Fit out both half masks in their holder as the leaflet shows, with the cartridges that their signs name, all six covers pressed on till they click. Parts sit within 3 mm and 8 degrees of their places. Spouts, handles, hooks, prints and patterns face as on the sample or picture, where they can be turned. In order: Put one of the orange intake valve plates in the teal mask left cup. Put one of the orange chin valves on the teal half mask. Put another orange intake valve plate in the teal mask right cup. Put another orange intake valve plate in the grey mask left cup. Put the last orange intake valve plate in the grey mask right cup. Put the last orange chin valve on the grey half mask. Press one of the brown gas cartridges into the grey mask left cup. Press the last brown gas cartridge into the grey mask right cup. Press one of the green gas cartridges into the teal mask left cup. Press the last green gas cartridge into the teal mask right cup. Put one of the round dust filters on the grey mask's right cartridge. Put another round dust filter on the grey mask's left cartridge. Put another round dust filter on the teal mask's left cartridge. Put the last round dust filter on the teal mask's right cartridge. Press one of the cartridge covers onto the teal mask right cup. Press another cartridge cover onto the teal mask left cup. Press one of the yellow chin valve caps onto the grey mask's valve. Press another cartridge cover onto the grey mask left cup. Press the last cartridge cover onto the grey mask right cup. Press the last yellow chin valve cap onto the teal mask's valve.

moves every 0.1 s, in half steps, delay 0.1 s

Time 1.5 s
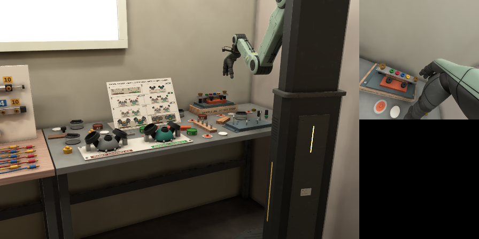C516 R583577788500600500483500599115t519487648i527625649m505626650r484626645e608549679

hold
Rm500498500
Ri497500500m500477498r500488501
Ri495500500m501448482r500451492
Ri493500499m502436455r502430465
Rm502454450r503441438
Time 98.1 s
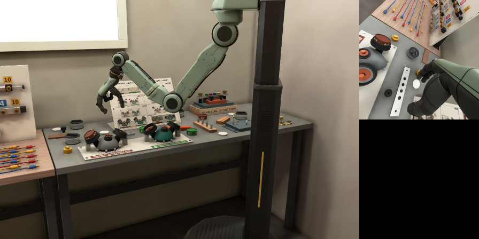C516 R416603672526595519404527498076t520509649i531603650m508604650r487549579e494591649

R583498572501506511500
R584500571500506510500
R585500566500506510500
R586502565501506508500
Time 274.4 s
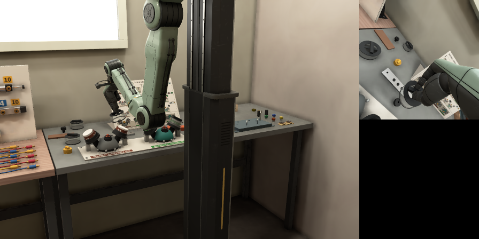C516 R418604662523597511449502586000t520541649i523567651m508554576r486551567e471590574

R513484490501502498500
R530486480504504495500t503509498
R550492470506508492500
R564498463511514489500
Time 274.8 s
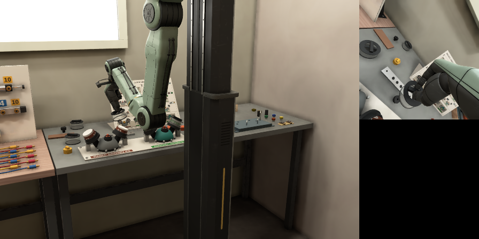C516 R420602660524596512450502587000t520541649i522567651m508554576r486551567e472590572

R572500459515518484500
R574502459518520483500
R573504460518520483500
R567508465514516485500
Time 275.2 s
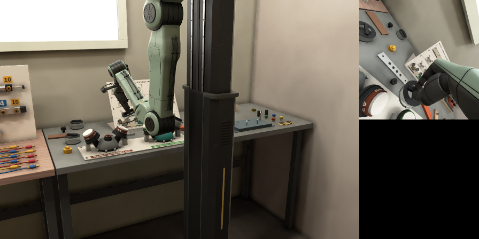C516 R437601651536592519462496592001t522541649i523567651m508554576r486551567e482592559

R558512474510510490500t500509497
R542516484505506494500
R526516495
R510510500
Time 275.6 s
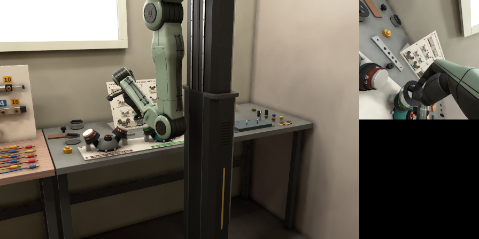C516 R450604645544587522469491595000t521541649i523567651m508554576r486551567e492592549

R502504501
hold
hold
R503506502500498500500
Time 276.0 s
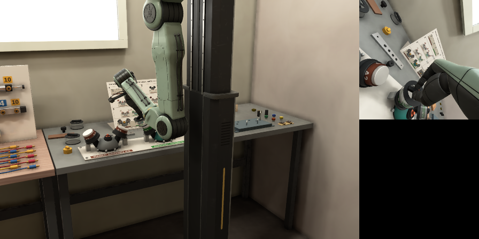C516 R452605646545587522469492595001t521541649i523567651m508554576r486551567e492592548

R506512505
R511520506498498499500
R512524507
R514524505
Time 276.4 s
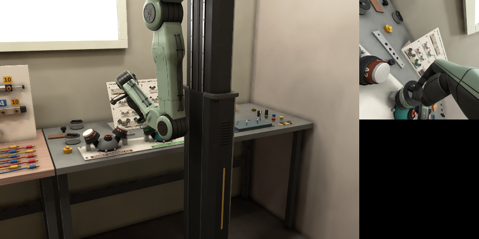C516 R453608647545587522468492594001t521541649i523567651m508554576r486551567e493591547

R512520504
R509518504
R508516503
R508514503
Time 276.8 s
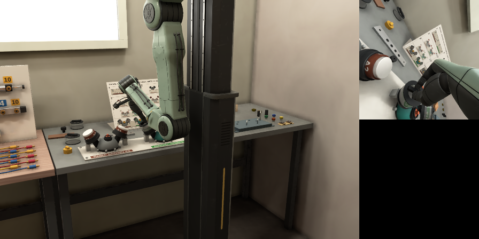C516 R456613648545587522468493594001t521541649i523567651m508554576r486551567e494591544

R508512503
R508514503
R508516503
R510520503
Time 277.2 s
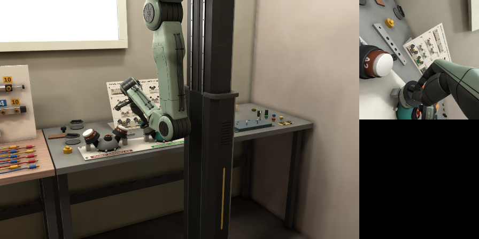C516 R457615649544587523468492594001t521540649i523566651m508554576r486551567e495591543

R512524504
R512526504498500499500t500510498
R512528504
hold
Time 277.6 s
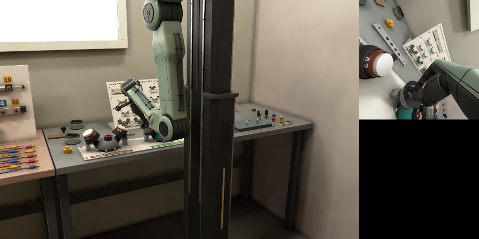C516 R457615649544587523468491594001t520540649i522566651m508554576r486551567e495591542

R512526504
R509520502
R504514501
R503506500
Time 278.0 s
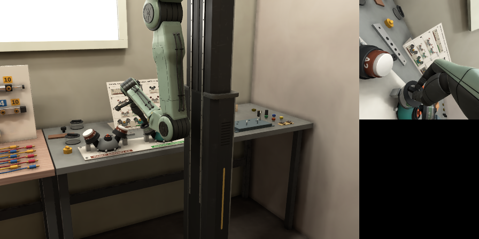C516 R457615649544587523468491594000t520540649i522566651m508554576r486551567e495591543

R501502498
R500500497
hold
hold
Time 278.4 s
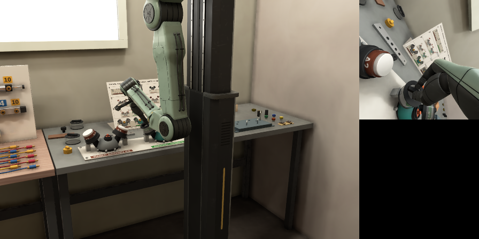C516 R457615648544587523468492594000t520541649i522566651m508554576r486551567e495591543

hold
Rt500505499i500495499
R499500502t501500500i499500500
Rt500499500i500501500
R500500500
Rt500499500i500501500
